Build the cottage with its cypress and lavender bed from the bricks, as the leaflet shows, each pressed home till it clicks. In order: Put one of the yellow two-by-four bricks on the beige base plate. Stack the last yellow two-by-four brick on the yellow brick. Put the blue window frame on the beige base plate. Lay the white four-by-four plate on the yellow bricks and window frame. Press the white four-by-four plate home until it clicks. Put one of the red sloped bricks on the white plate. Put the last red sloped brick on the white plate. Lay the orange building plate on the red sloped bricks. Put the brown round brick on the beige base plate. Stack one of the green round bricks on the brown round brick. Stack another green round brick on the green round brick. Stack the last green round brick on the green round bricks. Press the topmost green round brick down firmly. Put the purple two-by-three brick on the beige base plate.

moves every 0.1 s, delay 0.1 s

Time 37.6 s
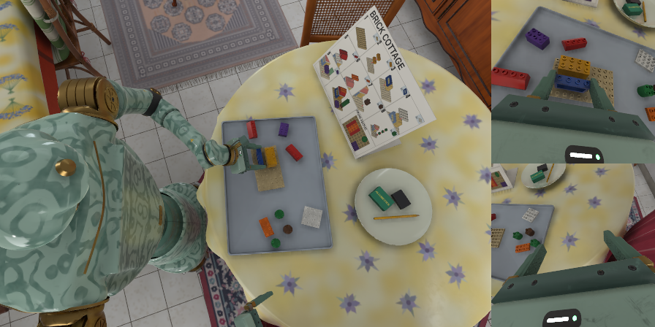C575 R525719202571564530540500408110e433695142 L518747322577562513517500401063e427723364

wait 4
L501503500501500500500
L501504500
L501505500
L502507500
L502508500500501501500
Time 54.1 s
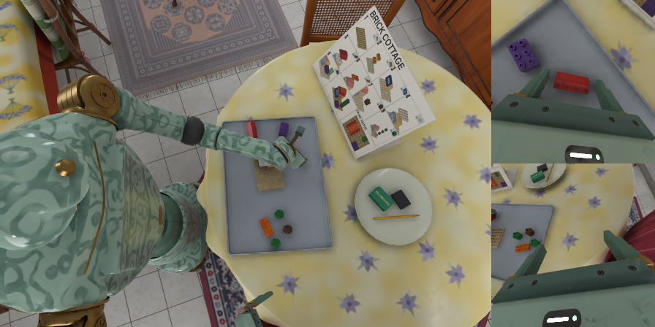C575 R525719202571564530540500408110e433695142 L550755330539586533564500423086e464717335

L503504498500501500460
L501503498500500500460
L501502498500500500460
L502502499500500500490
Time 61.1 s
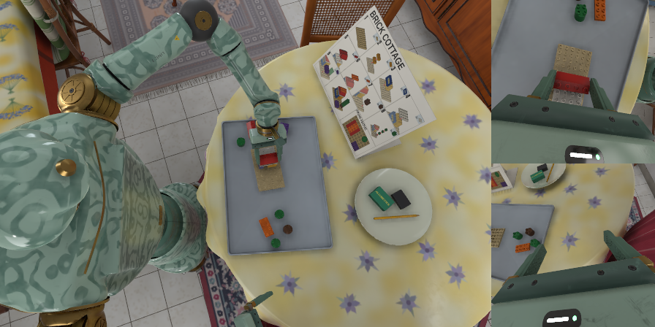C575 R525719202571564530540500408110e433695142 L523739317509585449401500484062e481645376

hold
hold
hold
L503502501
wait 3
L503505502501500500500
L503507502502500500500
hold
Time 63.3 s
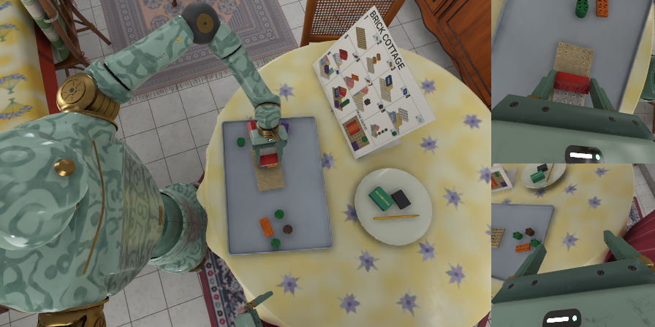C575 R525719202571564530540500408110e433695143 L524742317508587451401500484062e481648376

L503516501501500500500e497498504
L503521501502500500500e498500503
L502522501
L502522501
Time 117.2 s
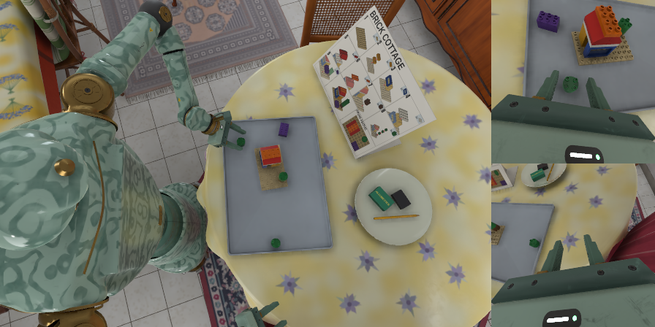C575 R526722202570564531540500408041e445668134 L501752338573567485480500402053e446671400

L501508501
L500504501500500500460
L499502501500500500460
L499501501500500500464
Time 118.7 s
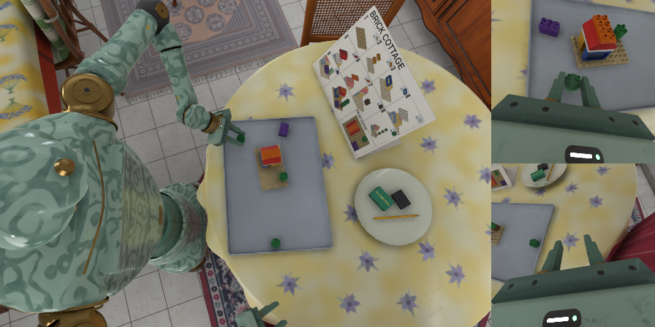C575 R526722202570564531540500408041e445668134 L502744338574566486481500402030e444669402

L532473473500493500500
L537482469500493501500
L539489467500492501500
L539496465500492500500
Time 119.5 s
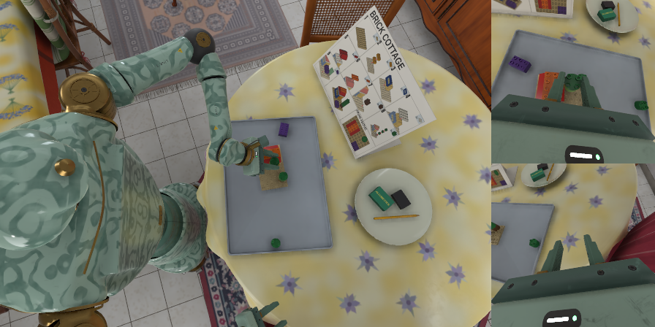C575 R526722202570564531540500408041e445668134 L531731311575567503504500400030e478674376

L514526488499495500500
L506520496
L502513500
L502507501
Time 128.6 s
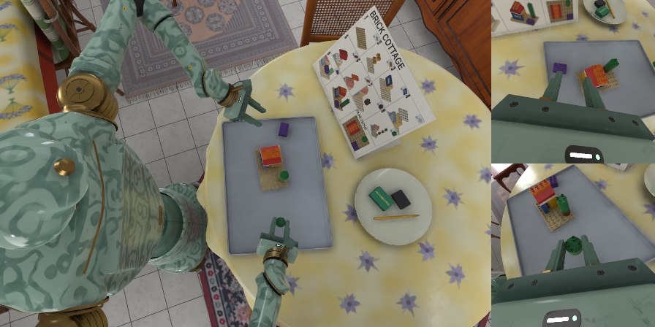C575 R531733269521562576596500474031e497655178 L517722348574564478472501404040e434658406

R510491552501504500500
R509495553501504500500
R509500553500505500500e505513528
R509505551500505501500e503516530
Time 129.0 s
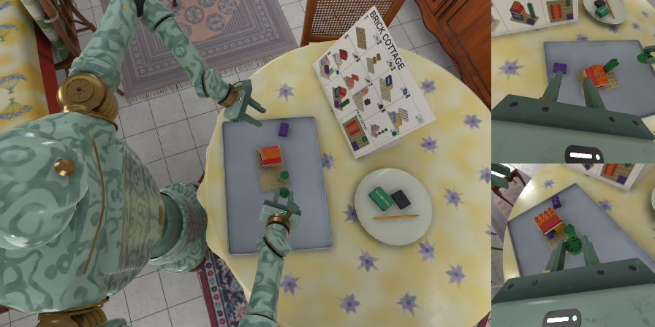C575 R534729291525561575595500468031e502655194 L517722348574564479472501404040e434658406

R507513539500504501500
R505518525500503500500
R504518511
R504513503500501501500
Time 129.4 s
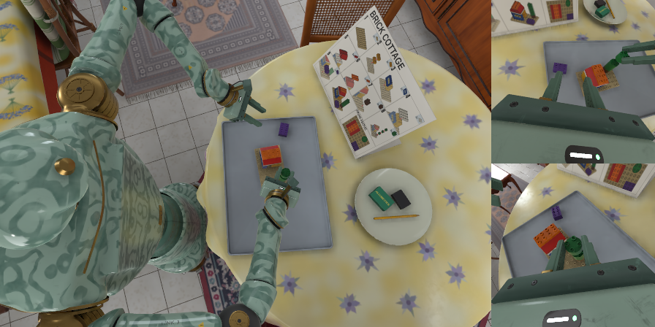C575 R536733306529561574593500463031e503662209 L517722348574564478472500404040e434658406

hold
R502505500
hold
hold
R502507500
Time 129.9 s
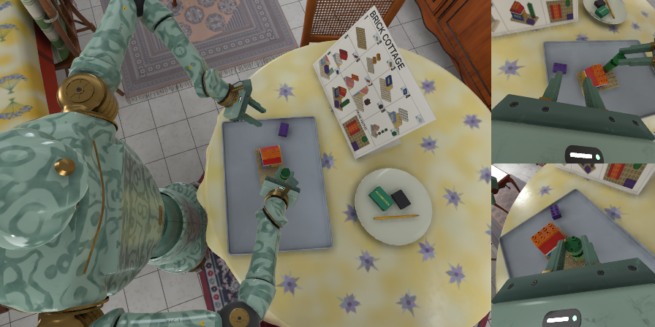C575 R536734306530561573593500462031e502664209 L517722348574564478472500404040e434658406

R502510499499500501500
R503508499
hold
hold
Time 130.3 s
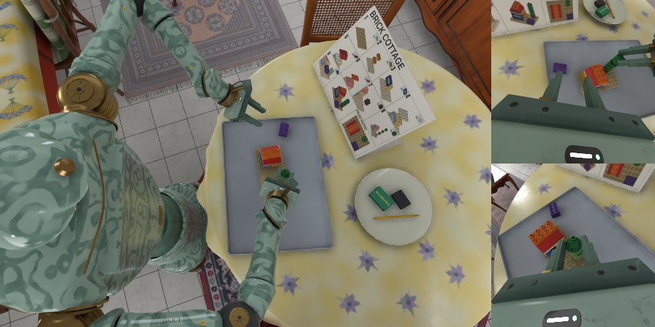C575 R537736305530561573593500462031e502665209 L517722348574564478472500404040e434658406

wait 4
R502505500
R502506500
R502507501
R503509502
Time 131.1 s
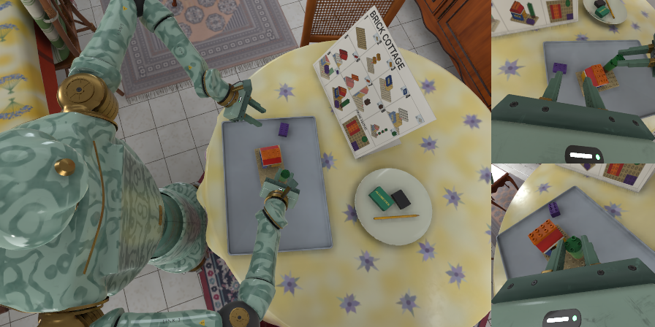C575 R536736305530562573593500462031e502665209 L517722348574564478472500404040e434658406

R503510502
R502511502499500501500
R502514501498500501500
R503514502
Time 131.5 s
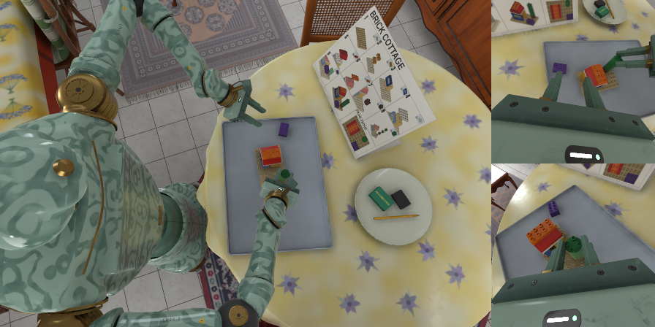C575 R537738306530561573593500462031e502667210 L517722348574564478472501404040e434658406

R502514501
hold
hold
hold
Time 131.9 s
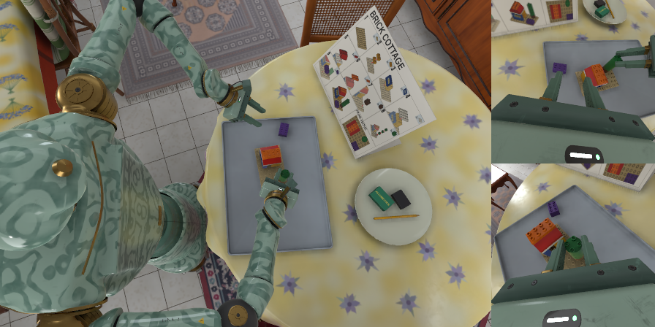C575 R537738306530561573593500462031e502668210 L517722348574564478472501404040e434658406

hold
R502509501
R502505501499500501500
R502504501
R502504501500500501510
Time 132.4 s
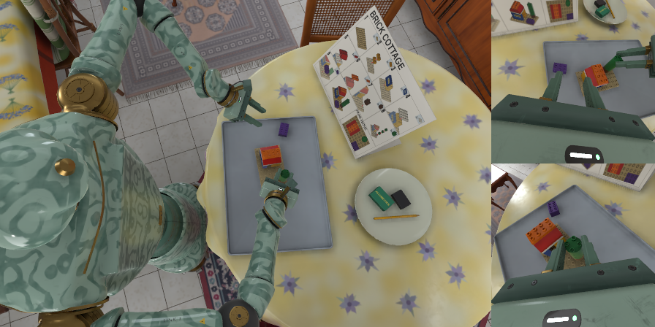C575 R537738306530561573593500462031e502667210 L517722348574564478472500404040e434658406

hold
hold
hold
R502502500
R502493500
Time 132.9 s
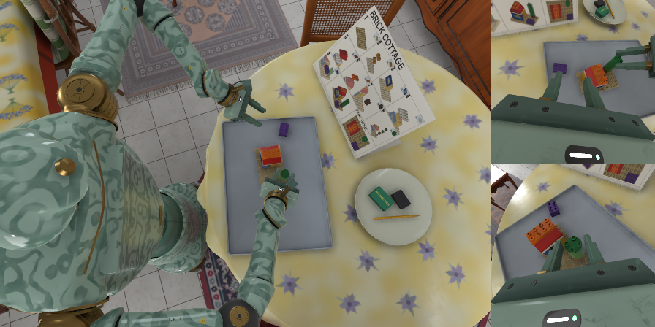C575 R536738306530561573593500462041e502668210 L517722348574564478472500404040e434658406

R503485501
R502490501
R502499501
R502503501500499501500
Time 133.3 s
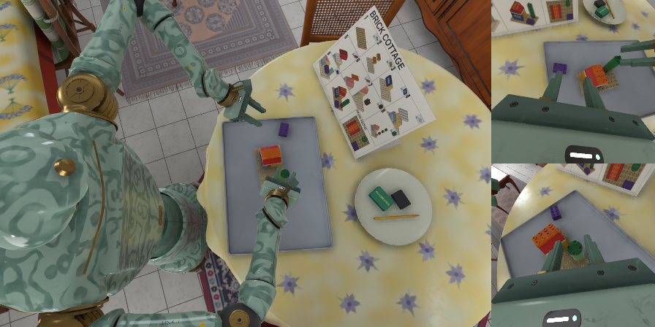C575 R536733305530561573592500462041e503663209 L517722348574564478472500404040e434658406

hold
hold
R503504500500500501471
hold
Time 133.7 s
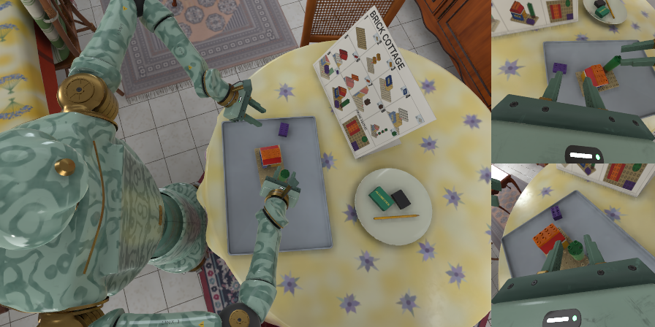C575 R536732306529561573593500463041e503662209 L517722348574564478472500404040e434658406

hold
R502504501
R502505501
R502509501
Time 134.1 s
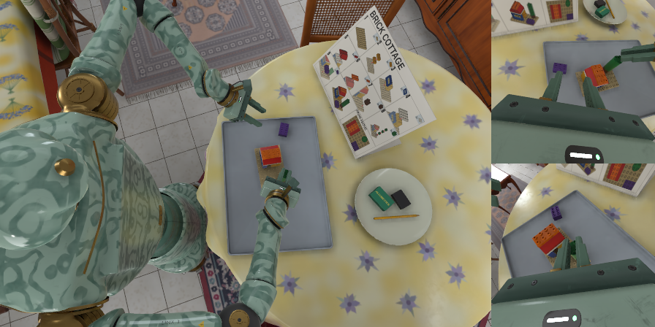C575 R536733305529561574593501462012e503662209 L517722348574564478472500404040e434658406

R503514501499500501500
R503514502
R502514501498500501500
R502517500
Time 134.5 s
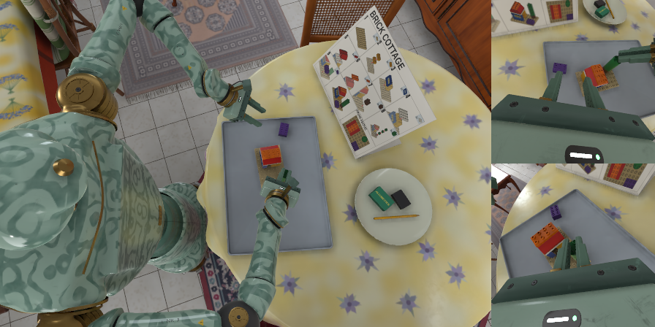C575 R536734306529561574593501462012e502664210 L517722348574564478472501404040e434658406

R503519500497500501500
hold
R503518499
R503511498497500501500
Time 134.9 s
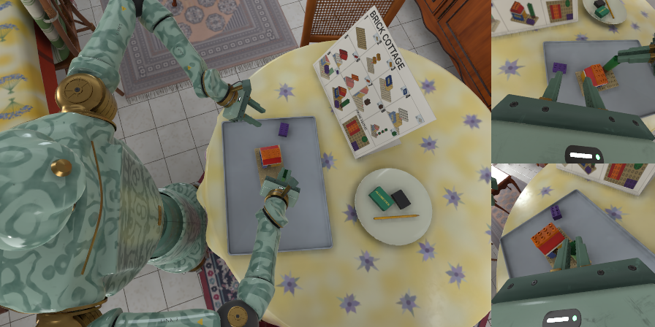C575 R536734306529560574593501462012e502664210 L517722348574564478472501404040e434658406

R503505498498500501500
R503503499
R503503499499500500500
hold
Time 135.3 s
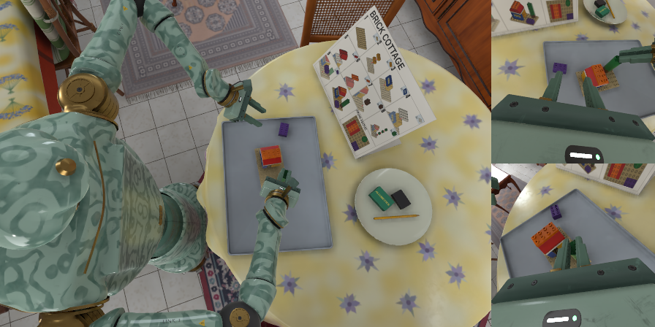C575 R536734306529561574593501462012e502664209 L517722348574564478472500404040e434658406

hold
hold
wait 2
R502503501
hold
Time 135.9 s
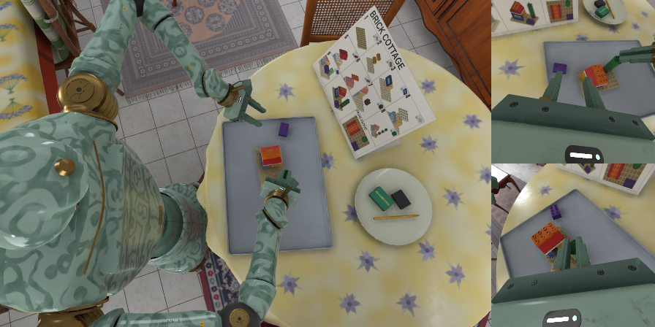C575 R536734305530561574593500462012e502664209 L517722348574564478472500404040e434658406

hold
R502504501
hold
R502498500499501501500 L507505501500500500517
R503485498499502501500 L517508502500499500500
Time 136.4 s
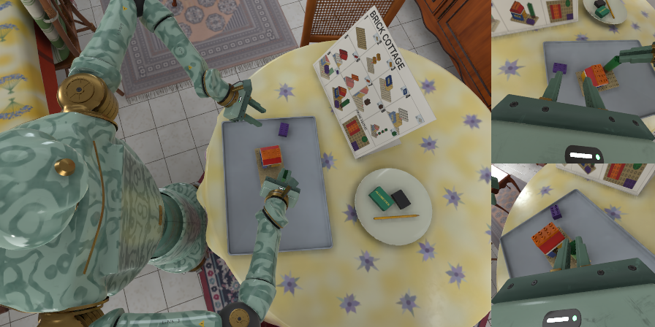C575 R536733305530561573592500462012e503663209 L518723348574564479472501404045e435658406

R502477485500505501500e500491466 L527516503500498500500
R501477466500510501500e496499445 L536527504499497500500
R500481452499512500500e491501437 L540536504500497500500
R499486446499512500500e486500438 L538541504500498499500
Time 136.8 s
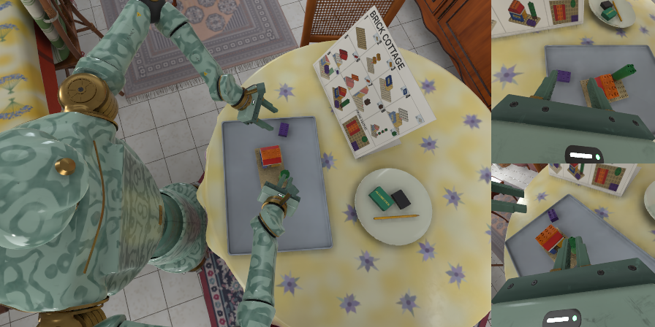C575 R535723296537562569588501452012e502660199 L530730349575564480474500403057e444661403

R498491445499511501500e482500440 L531539504500498499500
R497495444499510501500e478500443 L522533503500498500500
R497497443500510501500e474499446 L513524502
R497499443500511501500 L507515501
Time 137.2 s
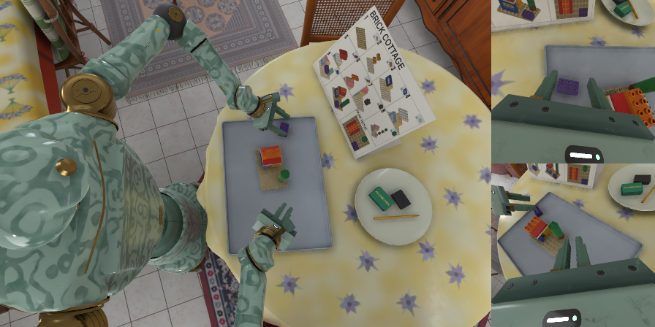C575 R533719272548563562579500439012e496660176 L541745350575563482477500403057e456670396

R497500443499511501500 L503509501500499500500
R497501442499510501500
R497502442499510500500
R496503442499510500500
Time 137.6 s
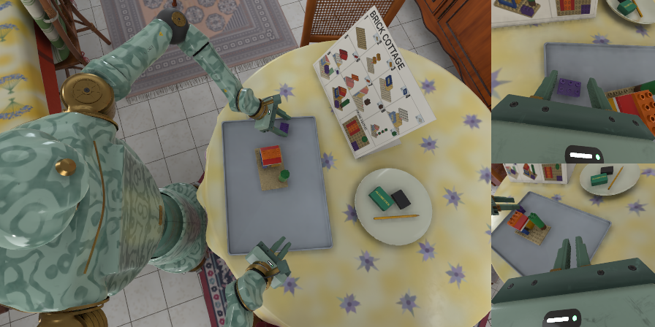C575 R531717247556563553569501427012e483659157 L542747350576563483478500403057e457672395

R496504442499511501500
R497505442499511501500
R497507442499511501500
R496508442499512501500
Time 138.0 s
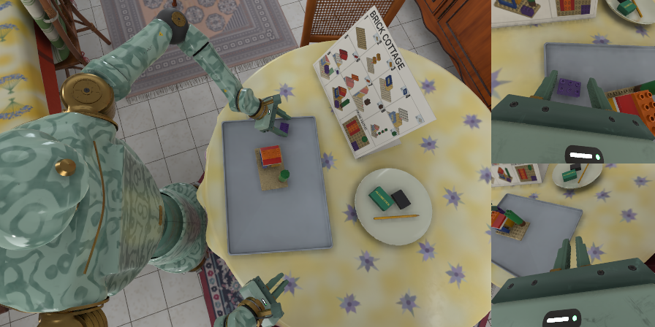C575 R528718219565564542554500416012e461658139 L542747350576563483478500403057e457672395

R496509450499512501500
R498510464500511501500
R500509480500507501500
R502506492499503500500
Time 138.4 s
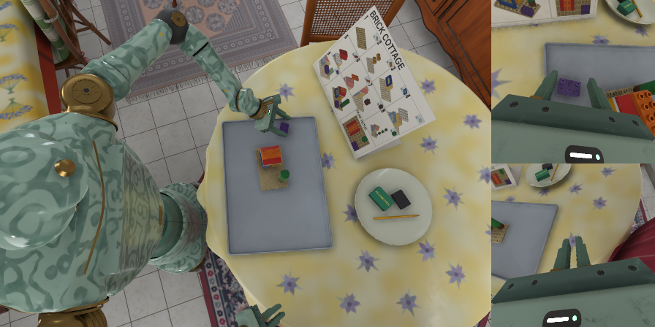C575 R526721203570564532541500409012e451659135 L542747350576563483478500403057e457672395

hold
hold
hold
L501511501
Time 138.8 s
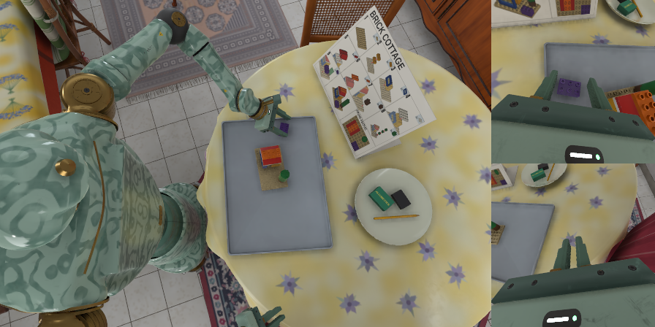C575 R526721203570564531540500408012e451659135 L542747350576563483478500403057e457672395

L502519502
L502520502
L501516501500500500500
R501502499 L501511501
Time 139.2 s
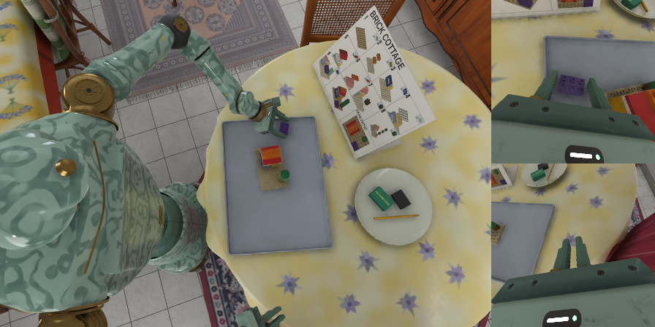C575 R526722203570564530540500408012e451659135 L542753351576563483478500403057e458676393

L501507501500500500460
L501503501500500500460
L500502501500500500460
L500502501500500500490
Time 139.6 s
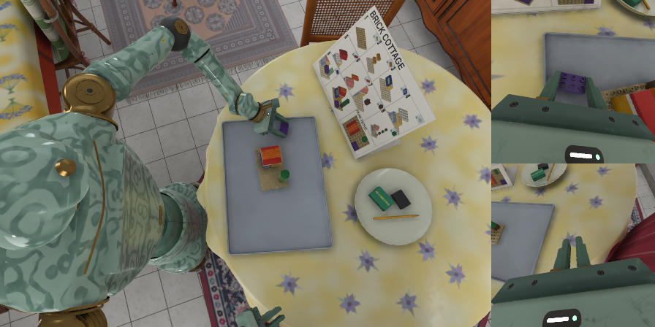C575 R526722202570564531540500408012e450659135 L542755351576563483477500403046e457677393

L501502501500500500490
L502503501500500501490
L502503500
hold
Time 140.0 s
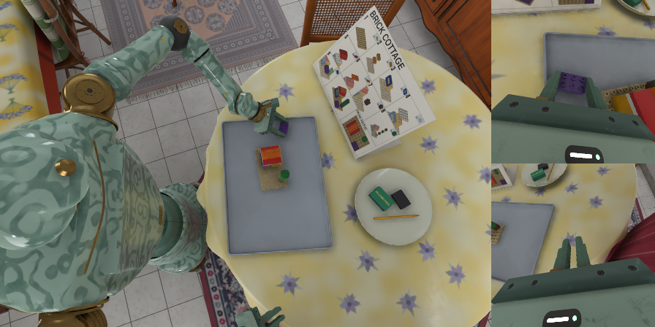C575 R526722202570564530540500408012e450659135 L541755351576563483478500403046e457677393

hold
hold
L501490501
L501475500
L500462496500499500500
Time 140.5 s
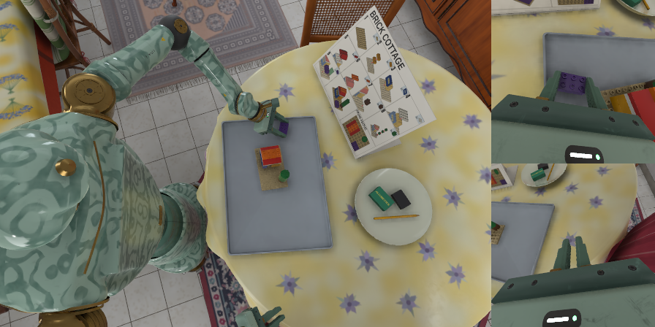C575 R526722203570564531540500408012e450659135 L542752351576563483478500402046e457676394

L499455491500497500500
L494459479500494501500
L489468467500493501500
L486479458500492500500e508496496
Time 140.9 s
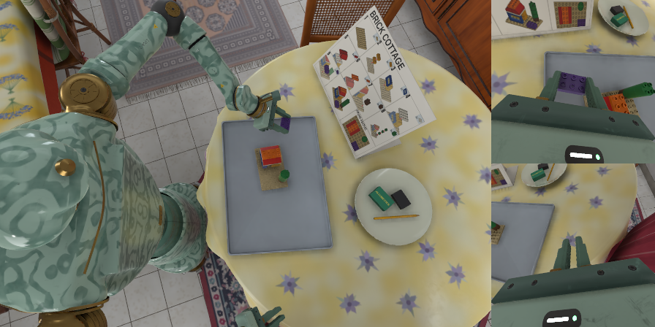C575 R526721203570564531540500408012e450659135 L540734346577563486483500402046e456666397

L485489452500491500500e518506488
L485499451501491500500e525515480
L484507451501491500500
L485515452500491500500
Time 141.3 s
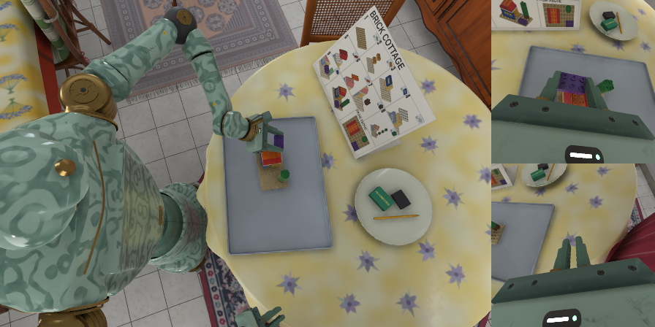C575 R526722202570564530540500408012e451659135 L532727326578563497496500400046e466669390

L486522454500492500500
L487532460500492500500
L489538467500492500500
L494538479500495500500
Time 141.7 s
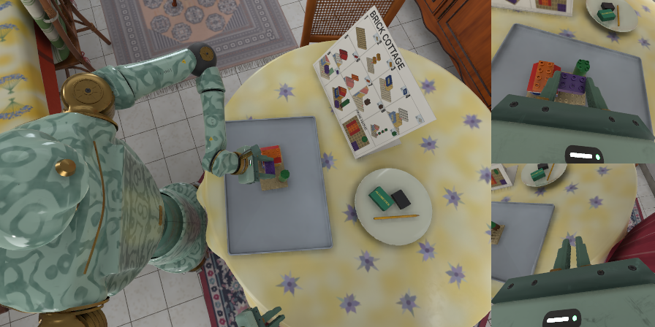C575 R526722202570564530540500408012e451659135 L525736307578563507509500400046e477684372

L498533490500497501500e497519485
L500523497e497510494
L501513500
L501507501
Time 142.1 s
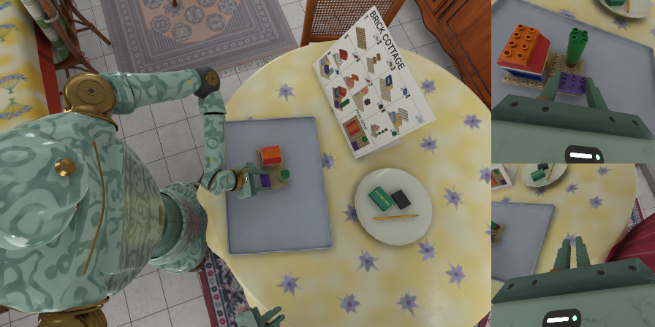C575 R526722202570564530540500408012e451659135 L523748301577563511514500401046e478692363

hold
hold
hold
L503505499501500499500
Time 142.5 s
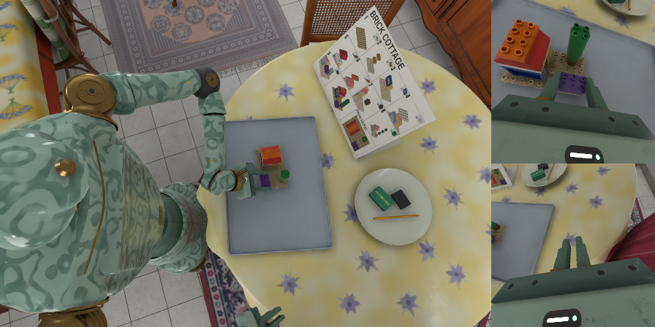C575 R526722202570564531540500408012e450659135 L523749301577563511514500401046e478693363

L503508499
L502507499
hold
hold
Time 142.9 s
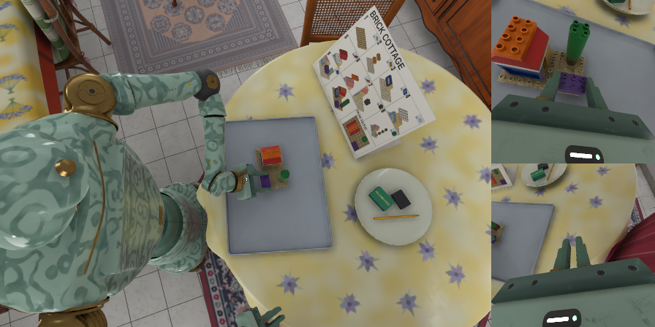C575 R526722202570564531540500408012e450659135 L523751300578562511514501401046e478693362

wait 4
L502503500
L502504500
L503506500
L503508500
L502509500
L501511500500499501500
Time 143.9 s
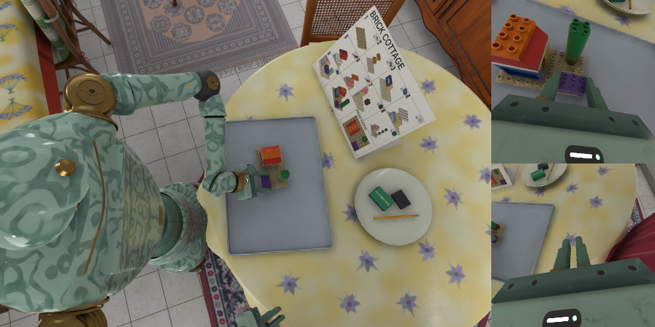C575 R526722202570564531540500408012e450659135 L524752300578562511514500401046e478694361

L502515500500499503500
L502518500
L502519501
hold
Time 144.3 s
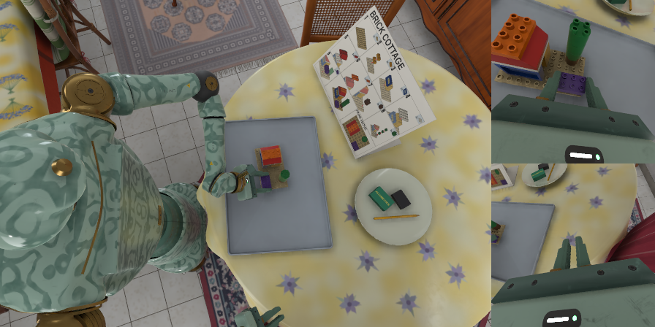C575 R525721203570564531540499408012e451659135 L524752300578561512515500401046e477694361

hold
hold
hold
L502510500499500502500
L502502500500500501500
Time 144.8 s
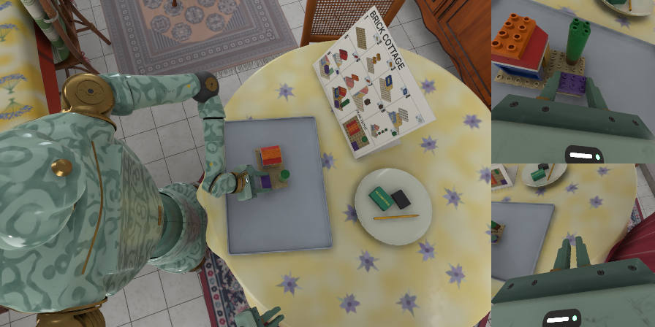C575 R525721202570564531540500408012e451659135 L524752300579560512515501401046e477695361

L501500500
hold
L500501500
L501502500
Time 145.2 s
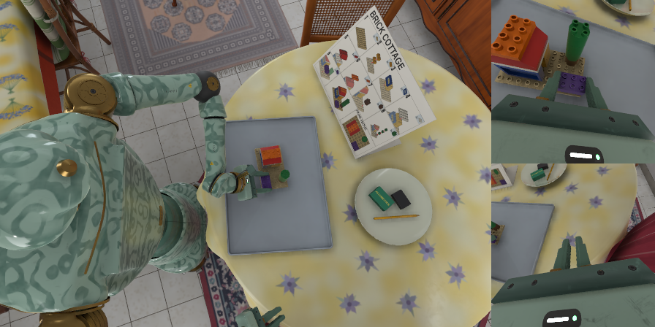C575 R526721202570564530540500408012e450659135 L524751300578561512515501401046e477694361

hold
hold
hold
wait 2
L501504500499501500500
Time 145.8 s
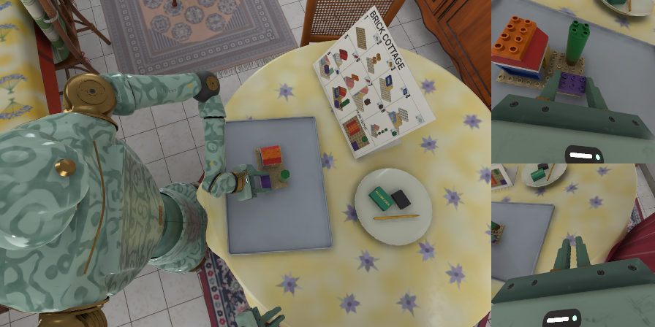C575 R526721202570564531540500408012e450659135 L524751300578561512515501401046e477694361

L500505500
L501506500
L502507500
L502509500500500501500
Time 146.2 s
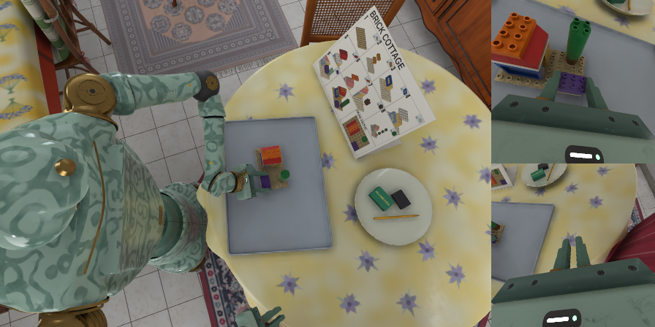C575 R526721202570564531540500408012e450659135 L524752300579561511514500401046e477694362

L502511500
L502514500499500502500
L502517500499500503500
L502516501
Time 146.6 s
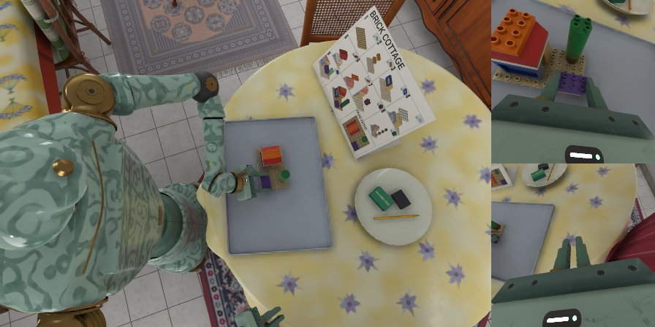C575 R526721203570564531540499408012e451659135 L524753300579560512514500401046e477695361

hold
hold
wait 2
L502510500499500502500
L501504500499500501500e498500504
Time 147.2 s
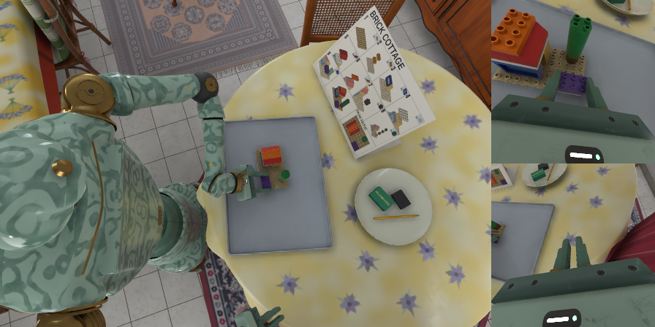C575 R526721202570564531540500408012e451659135 L524753300579560512514500401046e477695361

L501503500
L502503500499501500510
hold
L502503500500500501500
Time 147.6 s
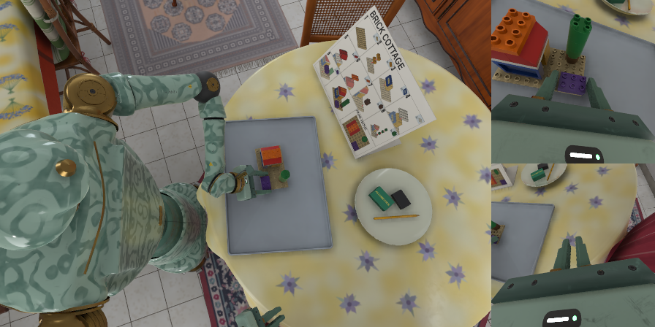C575 R526721202570564530540500408012e450659135 L524753300579560511514500401056e478695361

hold
hold
hold
L501493501
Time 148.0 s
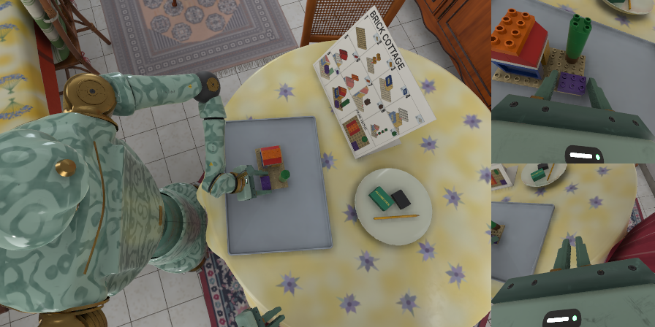C575 R526721202570564531540500408012e450659135 L524753300579560511514500401056e478694361

L501481500
L499470500
L495464499
L490463499
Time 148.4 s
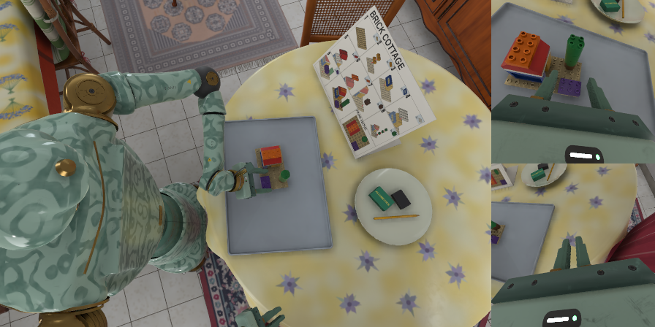C575 R526721202570564531540500408012e450659135 L523742300579560511514500401056e478692363

L485464498
L480467498e493508502
L477472498
L479481498
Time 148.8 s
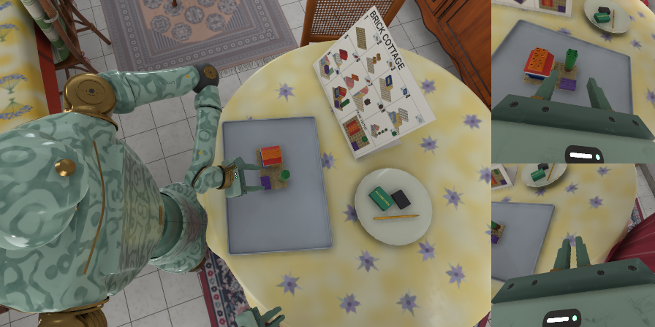C575 R526721202570564531540500408012e450659135 L514726299579561511514500401056e477691366

L484490498
L491498499
L496503500
L500505501
